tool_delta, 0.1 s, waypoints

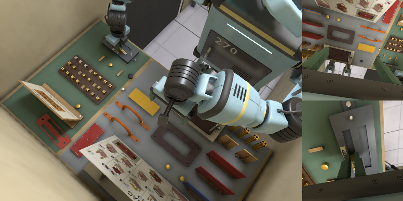R -66 1077 696, 0 100 -1, 64 1 77, 10. L 115 716 253, 0 100 0, -78 0 62, 110. Base. Camera 1115, 8 93 36, 100 -9 0

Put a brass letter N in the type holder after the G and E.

R500499500498500500512 L500500499 B499500500
